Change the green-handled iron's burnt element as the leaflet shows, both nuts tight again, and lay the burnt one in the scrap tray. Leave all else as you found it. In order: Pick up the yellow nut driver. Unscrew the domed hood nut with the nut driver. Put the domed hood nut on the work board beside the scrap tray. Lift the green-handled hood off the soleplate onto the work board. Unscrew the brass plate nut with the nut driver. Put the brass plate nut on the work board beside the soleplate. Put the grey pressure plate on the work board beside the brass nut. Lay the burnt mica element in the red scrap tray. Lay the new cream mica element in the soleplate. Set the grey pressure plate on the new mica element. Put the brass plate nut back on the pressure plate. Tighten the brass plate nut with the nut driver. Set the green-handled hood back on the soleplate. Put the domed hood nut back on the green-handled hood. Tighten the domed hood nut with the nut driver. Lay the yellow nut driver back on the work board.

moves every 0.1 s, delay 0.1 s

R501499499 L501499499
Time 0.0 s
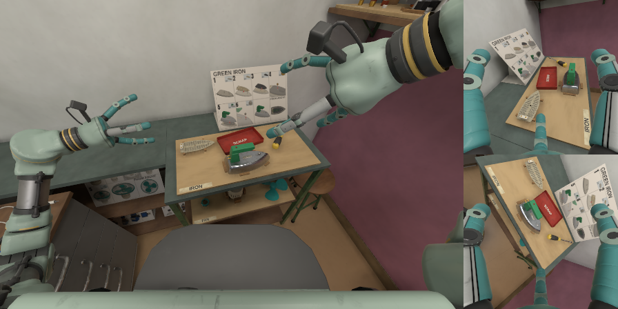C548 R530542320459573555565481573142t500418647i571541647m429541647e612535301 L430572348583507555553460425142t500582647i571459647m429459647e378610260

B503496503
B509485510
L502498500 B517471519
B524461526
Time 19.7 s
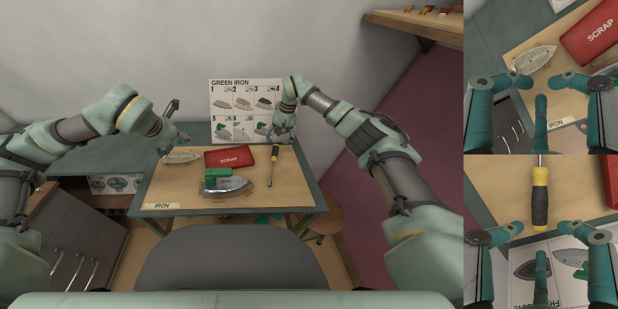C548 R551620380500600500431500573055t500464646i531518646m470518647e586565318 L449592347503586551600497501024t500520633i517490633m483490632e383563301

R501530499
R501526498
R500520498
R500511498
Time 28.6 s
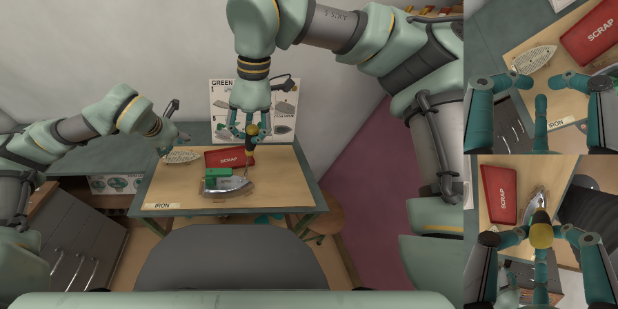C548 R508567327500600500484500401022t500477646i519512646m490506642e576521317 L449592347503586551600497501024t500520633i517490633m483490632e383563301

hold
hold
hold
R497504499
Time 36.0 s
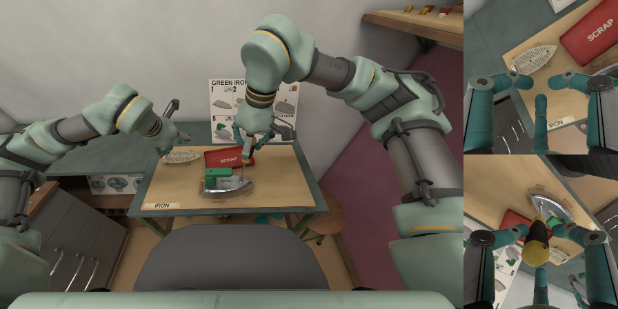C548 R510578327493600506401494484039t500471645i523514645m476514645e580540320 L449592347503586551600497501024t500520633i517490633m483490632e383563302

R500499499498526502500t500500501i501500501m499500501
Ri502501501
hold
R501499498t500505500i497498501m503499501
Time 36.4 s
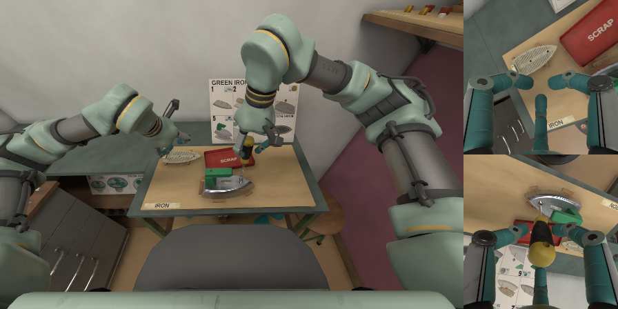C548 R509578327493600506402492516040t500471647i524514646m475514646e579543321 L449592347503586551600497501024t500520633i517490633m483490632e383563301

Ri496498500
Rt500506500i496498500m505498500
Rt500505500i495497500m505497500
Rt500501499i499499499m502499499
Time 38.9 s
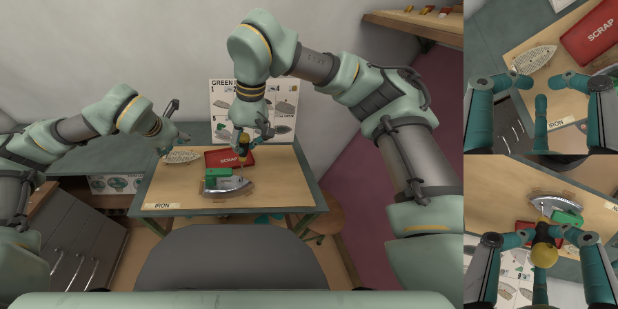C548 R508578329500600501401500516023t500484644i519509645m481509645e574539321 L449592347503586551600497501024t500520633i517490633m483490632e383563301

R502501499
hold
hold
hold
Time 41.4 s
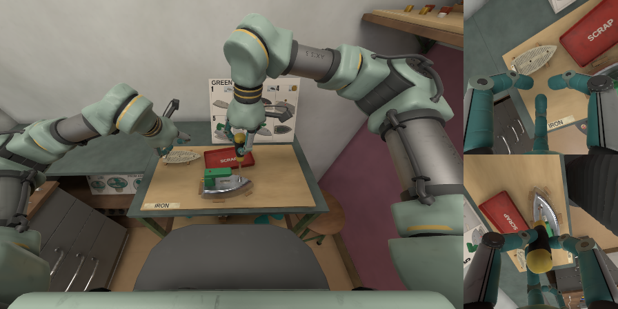C548 R507579329500600501437501422024t500487642i502518641m472495644e575533320 L449592347503586551600497501024t500520633i517490633m483490632e383563301

R500497498499437500500t498516490i487467478m556510468
R499498498499437499500t500517489i484475481m546500475
R499498498500436499500
R500497498500437500500
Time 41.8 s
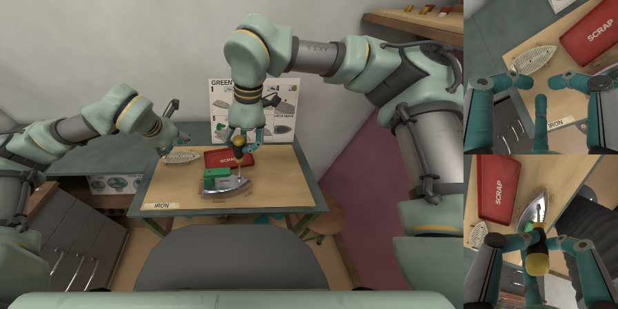C548 R507579329501600500512500401020t500490641i501515640m472490642e575528319 L449592347503586551600497501024t500520633i517490633m483490632e382563301

R501497498499437500500
R502497499499438500500i483474479
R501497498499438500500
R501497498499438500500
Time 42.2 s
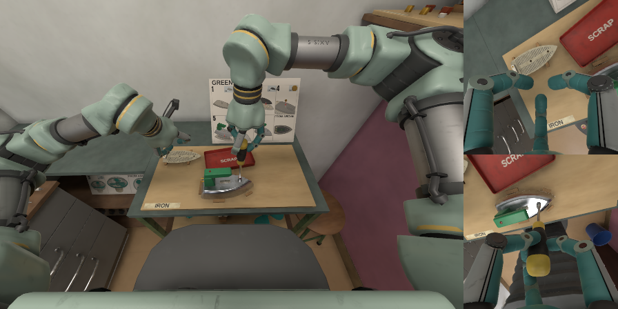C548 R507579329501600501580499439020t500491641i500517640m472490642e575523317 L449592347503586551600497501024t500520633i517490633m483490632e383562301

R501497498499438500500e501495498
R501497498499438500500
R501498498499439500500
R501498498499439500500
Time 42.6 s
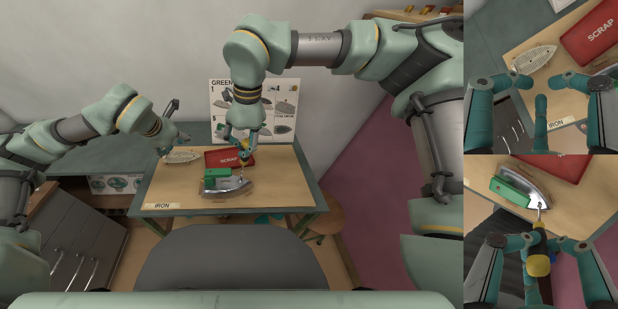C548 R507579329501600501599499514020t500492640i500517640m473490642e575520316 L449592347503586551600497501024t500520633i517490633m483490632e383562301

R501498498499438500500
R501497498499438500500
R502497498499438500500i484472479
R502498499499438499500
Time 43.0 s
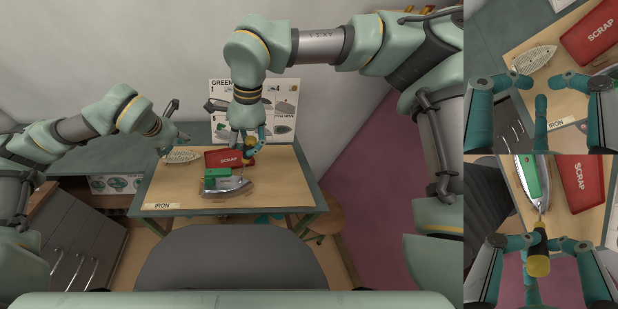C548 R507579329500600501560499580020t500492640i500517640m473490642e575518315 L449592347503586551600497501024t500520633i517490633m483490632e383563301

R502499499499442499500
R501499499499460499500
hold
hold
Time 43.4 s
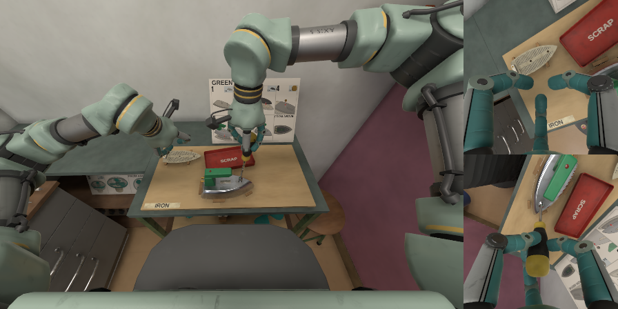C548 R507579329500600501493500600020t500492640i500517640m473490642e575516314 L449592347503586551600497501024t500520633i517490633m483490632e383563301

hold
hold
R501499498500500500500t500508495i490484490m526496488
Rt500499500i499500500m501500500
Rt500498500i501500500m499501500
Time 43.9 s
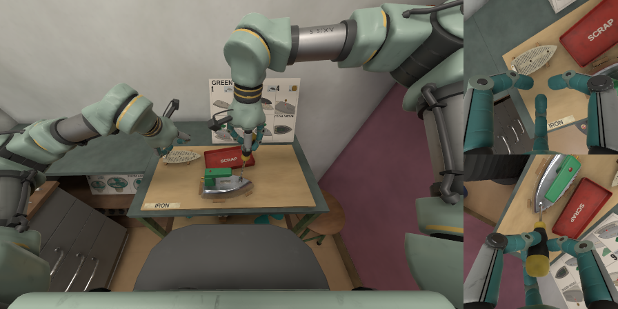C548 R507579329500600500489500599020t500492640i500517640m473490642e575516314 L449592347503586551600497501024t500520633i517490633m483490632e383563301

Rt500497501i503500501m498501500
Rt500496500i503500500m499501499
Rt500489502i511503502m496506500
Rt500476504i525507504m490517502
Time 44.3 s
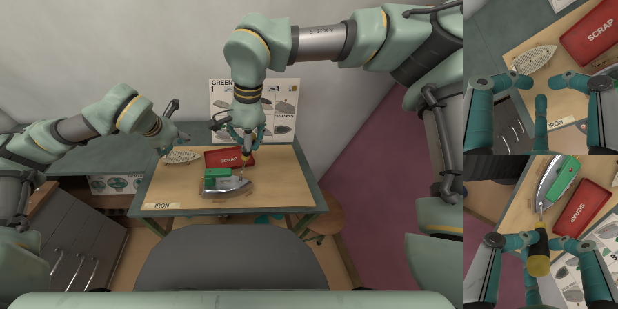C548 R507579329500600500489500599026t500489641i503520640m469492643e575515314 L449592347503586551600497501024t500520633i517490633m483490632e383563302

Rt500478504i528502505m492522503
Rt500485503i519500504m499519503
Rt500494502i510496502m503511502
R504498500500500501500m504506501
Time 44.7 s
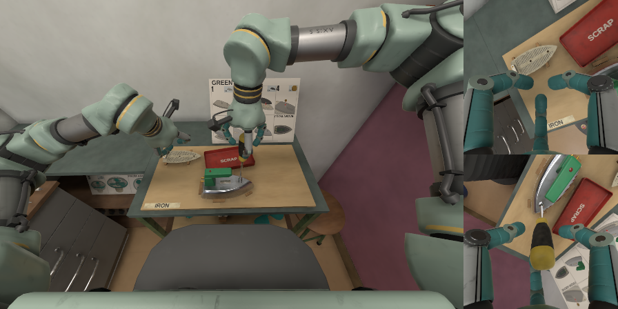C548 R507579329500600500489500599057t500465645i529522645m463512645e575515314 L449592347503586551600497501024t500520633i517490633m483490632e383563301

R508497502499500504500t500499501
R511496503498500506500t500499500m502502500
R512496503498500507500
R509497502499500505500i501500500
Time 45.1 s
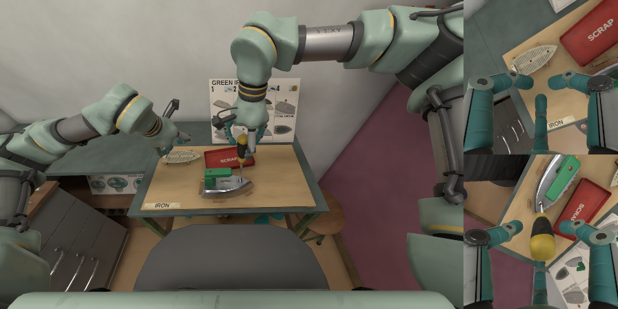C548 R509578330497600499489501599059t500463647i532519646m467518646e579517314 L449592347503586551600497501024t500520633i517490633m483490632e383563302

hold
R502499499500500501500
hold
Rt500508500i493496500m507496500
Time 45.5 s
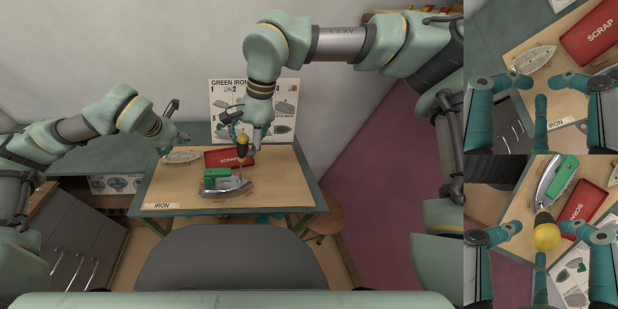C548 R510578330492600498489501599060t500462646i533519646m467519646e583518313 L449592347503586551600497501024t500520633i517490633m483490632e382563301

Rt500511500i490494500m510494500
Rt500511500m510494500
Rt500512500i490494500m510494500
Rt500503499i496497499m505497498
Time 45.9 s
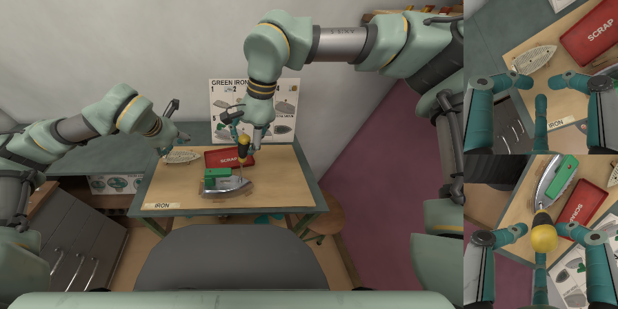C548 R510578330492600498489501599041t500472646i525515646m475514647e583518313 L449592347503586551600497501024t500520633i517490633m483490632e383563301

Rt500513495i483490492m517490492
Rt500524487i470482480m529484480
Rt500531481i465478471m533481473
Rt500529482i469475473m523487481
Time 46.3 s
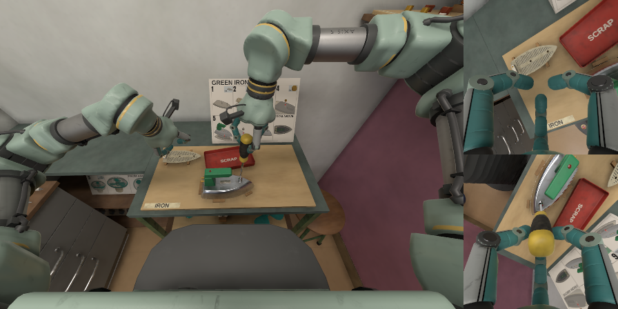C548 R510578330492600498489501599020t500478645i517514645m491505641e583518313 L449592347503586551600497501024t500520633i517490633m483490632e383563301

Rt500524487i475477481m517491488
Rt500517491i485477487m508497495
Ri485476487
Rm509498495
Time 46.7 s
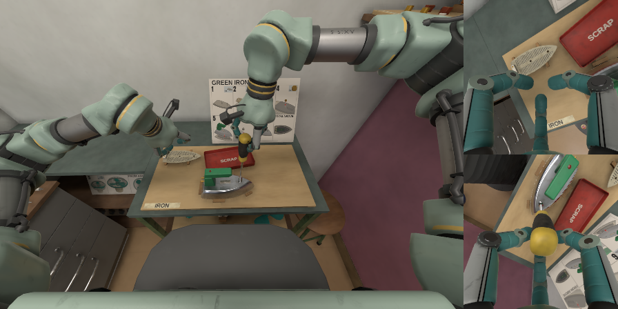C548 R510578330492600498489501599014t500481644i513515643m494502639e583518313 L449592347503586551600497501024t500520633i517490633m483490632e383563301

Rt500518491i485475486
R499498499501500497500
R498498499502500493500i485474486
R497498499502500492500
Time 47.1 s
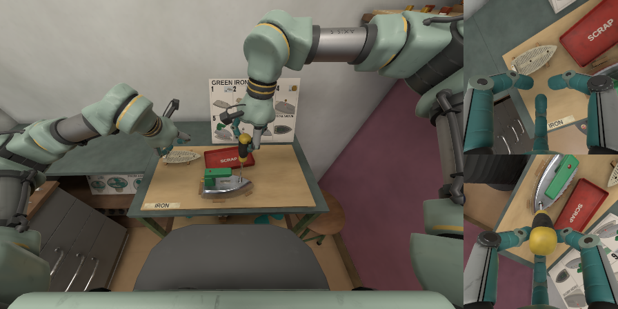C548 R510578330493600498489501599015t500480644i514514644m494502639e583518313 L449592347503586551600497501024t500520633i517490633m483490632e383563301

Rt500520490i485473485m509499495
hold
R501498499500500499500
Ri485473484m507499496
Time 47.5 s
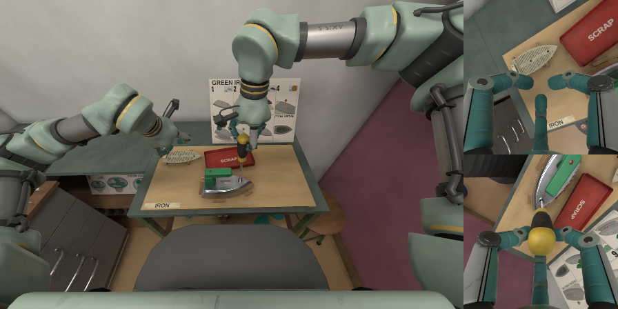C548 R510578331500600500489500599015t500479645i515513644m495503639e578515313 L449592347503586551600497501024t500520633i517490633m483490632e383563301

hold
Rt500511495i491486493m503500498
Rt500501500i499500500m499500500
Rt500499500i500501500m498501500
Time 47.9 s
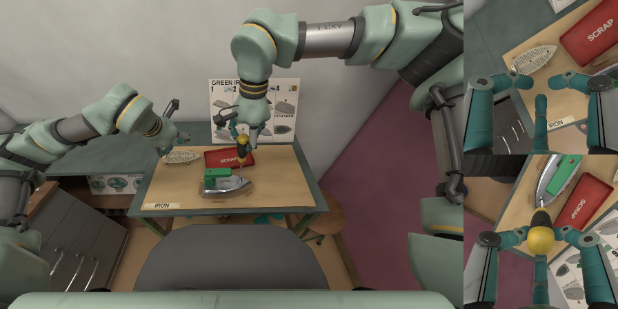C548 R510578331500600500489500599015t500479645i516512644m495503639e578515313 L449592347503586551600497501024t500520633i517490633m483490632e383563301

Rt500498500i501501500m497501501
Rt500497499i503501499m497502500
Rt500492500i508503500m487507503
Rt500485501i515505502m479512506
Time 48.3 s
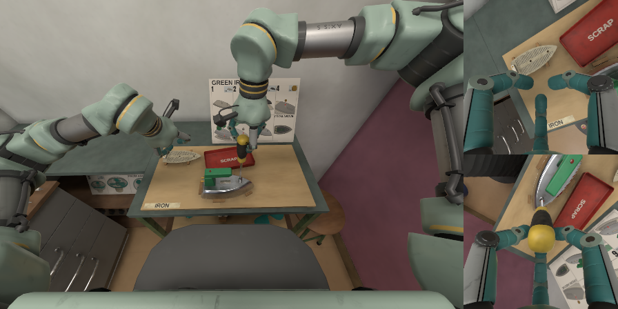C548 R510578331500600500489500599021t500476645i518515645m493504639e578515313 L449592347503586551600497501024t500520633i517490633m483490632e383563301

Rt500488501i513504502m479512506
Rm485509504
Rm492505502
Rm496503501
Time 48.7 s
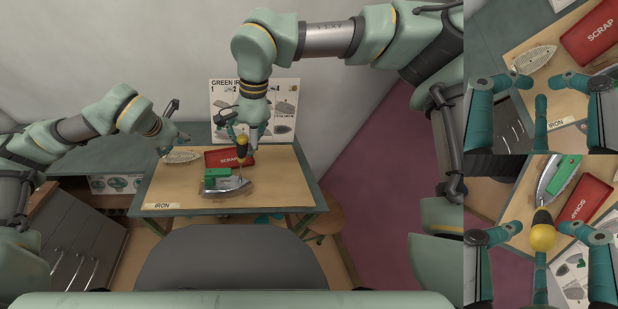C548 R510578331500600500489500599055t500462646i531519646m471516645e578515313 L449592347503586551600497501024t500520633i517490633m483490632e383563302

Ri501500500
R498499497m498501500
R492499494
R489499493500512500500t500504500i496497500m504497500
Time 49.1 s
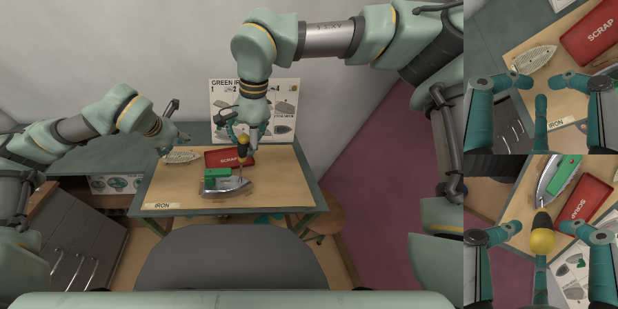C548 R509578331500600500489500599059t500462646i533519646m468519646e577515313 L449592347503586551600497501024t500520633i517490633m483490632e383563301

R492499494500534500500m504498500
R497499497501552500500t500504500m504498500
R501499499501561500500t500504500i496498500m504498500e500509504
R502499499501563500500t500504500i496498500m504498500
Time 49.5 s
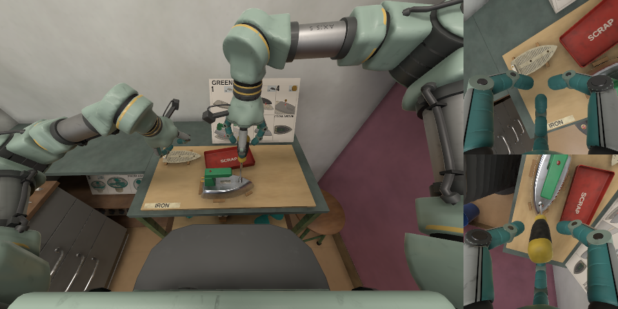C548 R506578329500600500524500597052t500466646i529517646m471517646e575515314 L449592347503586551600497501024t500520633i517490633m483490632e383563302

R502499499500563500500t500501500i499500500m500499500
R501499498500563500500t500507498i490494497m510494497
R501499498500563500500t500502500i499500500m501499500
R501499499501564500500t500507498i491495497m509495497
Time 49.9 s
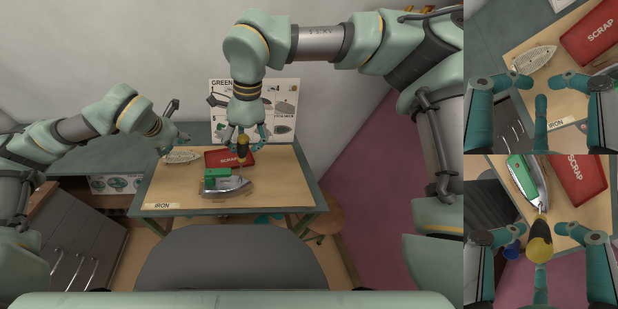C548 R506578329501600500587500550043t500470646i525515646m474515646e575518316 L449592347503586551600497501024t500520633i517490633m483490632e383563301

R501499499501563500500t500498502i504502502m497502502
R501499499501563500500t500498501
R501499498500563500500i505503502
R501499498500564500500e499513505
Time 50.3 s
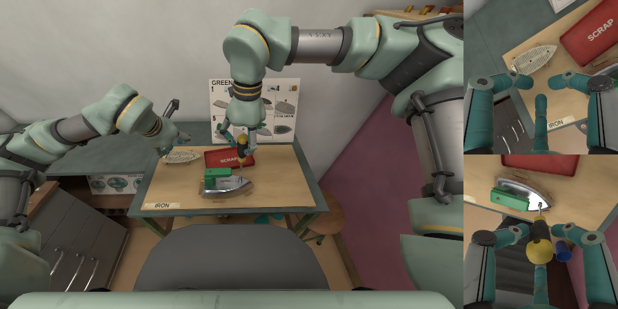C548 R506578329501600500596499472039t500472646i523513646m477514646e575521316 L449592347503586551600497501024t500520633i517490633m483490632e383563302

R501499499500563500500
R501499499501563500500
R501499499501563500500
R500499498500563500500
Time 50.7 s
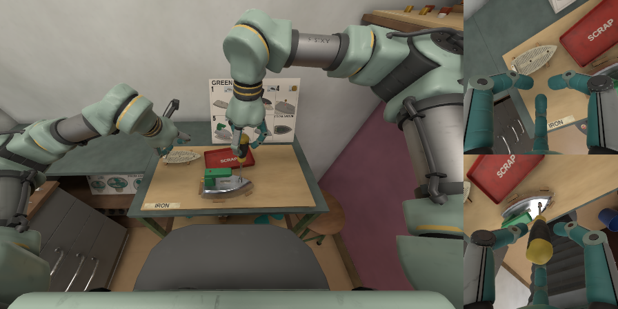C548 R506578329500600500546500411042t500471646i525515647m475515647e575525318 L449592347503586551600497501024t500520633i517490633m483490632e383563301

R500499498500563500500
R501499498500564500500
R501499499501564500500e497516505
R501499499501563500500
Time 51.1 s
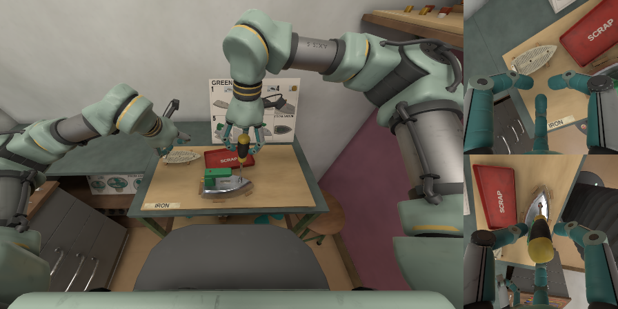C548 R506578329500600500467500406042t500471646i525515647m475515647e575529319 L449592347503586551600497501024t500520633i517490633m483490632e383563301

R501499499500563500500
R501499499500563500500t500508500i495497500m505497500
R501499499500563500500t500510500
R501499498500551500500t500505500i495497500m505497500
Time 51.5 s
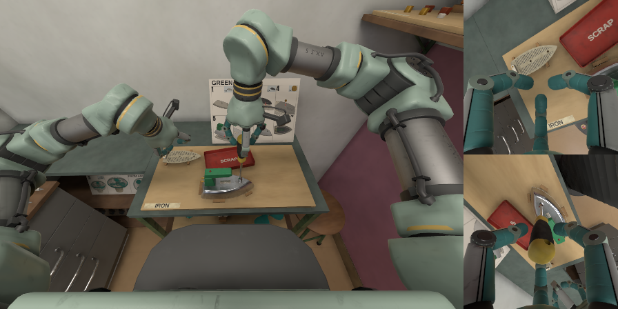C548 R506578329500600500409500459040t500472646i525514647m476514647e574534321 L449592347503586551600497501024t500520633i517490633m483490632e383563301

R501499498500530500500t500504500i495497500m505497500
Rt500506497i492495496m508495496
Rt500518492i478487487m522487487
Rt500526486i468482477m532481477
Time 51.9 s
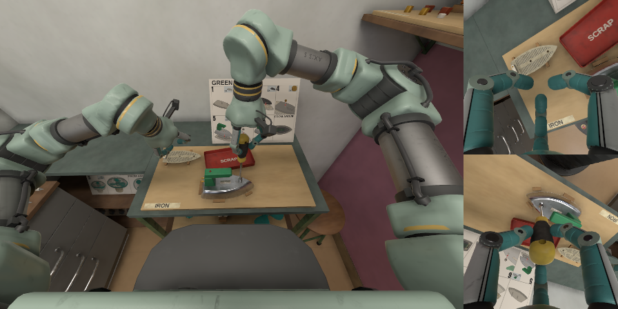C548 R506578329500600500400500504028t500479646i520511647m480512647e573537321 L449592347503586551600497501024t500520633i517490633m483490632e383563301

Rt500523487i471484480m529483480
R501498499500487500500t500521488i472486482m527484482
R501498499500465500500t500519490i473486484m526485484
R501498499500446500500
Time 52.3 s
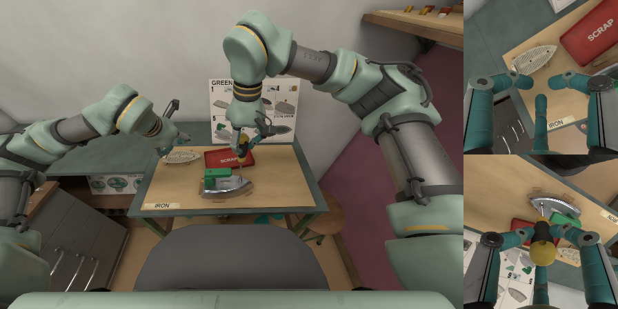C548 R506578329501600500400501500025t500481645i519510646m482511646e573537321 L449592347503586551600497501024t500520633i517490633m483490632e383563301

R501498499500438500500i474486484m526485483
R501498499500436500500e502489497
R501498499500435500500
R501499498499435500500
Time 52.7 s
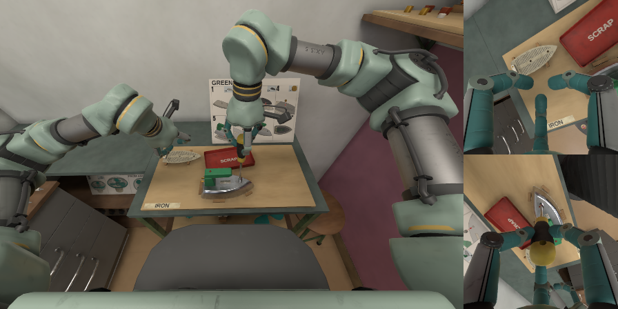C548 R506578329501600500425501433025t500481645i519511646m481511646e574532320 L449592347503586551600497501024t500520633i517490633m483490632e383563301

R501499498499435500500
R501498498500436500500
R501498499500435501500
R501498499500435500500
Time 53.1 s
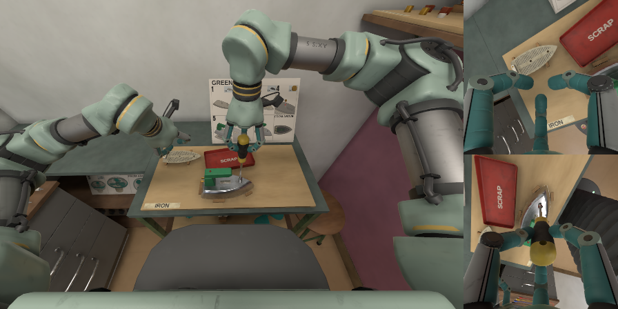C548 R506578329501600500499500400025t500481645i519511646m482511646e575527319 L449592347503586551600497501024t500520633i517490633m483490632e383563301

R501498499499435500500
R501499498499435500500
R501499498499435500500
R501498499500435500500
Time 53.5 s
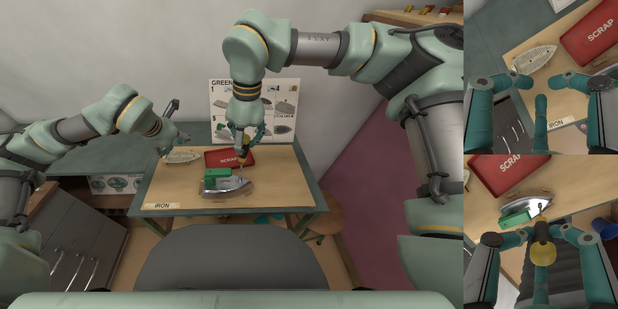C548 R506578329501600500573499432025t500482645i519511646m482511646e575522317 L449592347503586551600497501024t500520633i517490633m483490632e383563301

R501499499500436500500
R501498499500436500500e500497499
R501499498499435500500i473487484
R502499499499435500500
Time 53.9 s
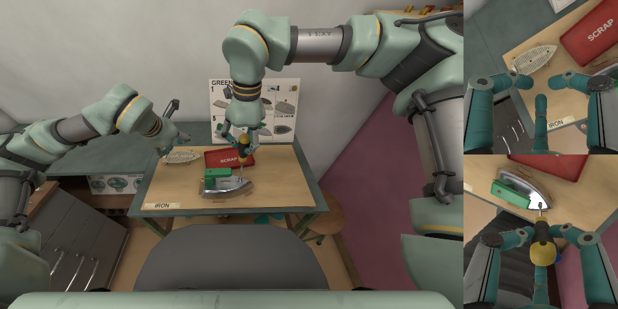C548 R506578329501600500600499507025t500482645i519511646m482511646e575519316 L449592347503586551600497501024t500520633i517490633m483490632e383563301

R502499499500435500500
R501498499500435500500
R501498498500435500500
R501499499499435500500t500510495i486493493m514492493
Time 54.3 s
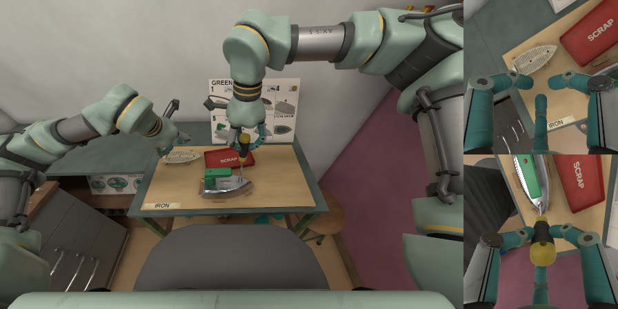C548 R506578329501600500562499579025t500482645i519511646m481511646e575517315 L449592347503586551600497501024t500520633i517490633m483490632e383563301

R501499499499435500500t500501500i499500500m501500500
R501499499500448500500t500499500i501501500m499501500
R501499498500470500500t500497500i502501500m498501500
R501499498500489500500t500496500i503501500m498501500
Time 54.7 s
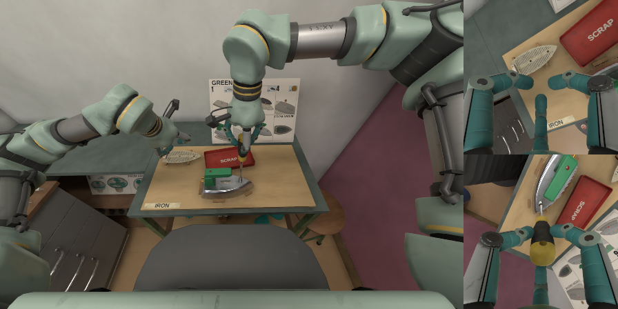C548 R506578329501600500487500599029t500480646i520512646m480512647e575515314 L449592347503586551600497501024t500520633i517490633m483490632e383563301

Rt500493500i505502500m496502500
Rt500494501
R501499499500500500500t500495501i502502500
hold
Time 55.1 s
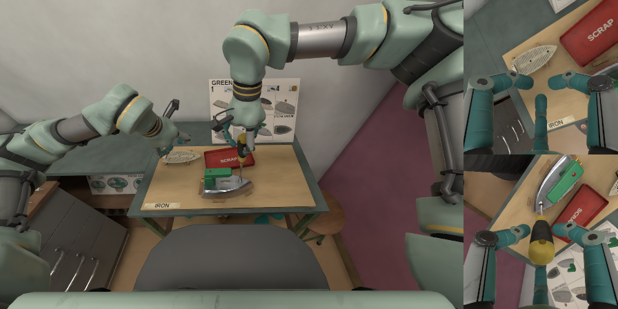C548 R506578329501600500477500597039t500474646i525514646m476514647e575515314 L449592347503586551600497501024t500520633i517490633m483490632e383563301

hold
R501498499500523500500t500499500m499500500
R501498499501546500500
R501498499501561500500
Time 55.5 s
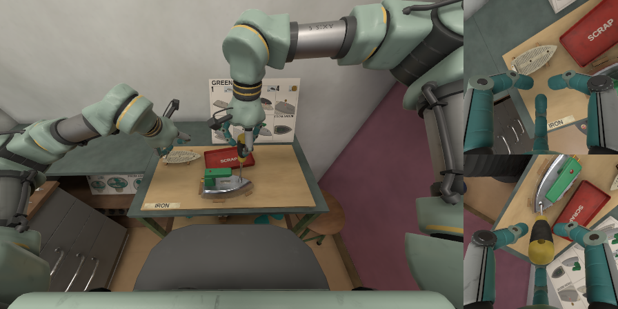C548 R506578329501600500493500600042t500471647i525515646m475515647e575515314 L449592347503586551600497501024t500520633i517490633m483490632e383563301

R501499498501564500500
R501499498500564500500
R501499499500564500500
R501499499501564500500e501511504
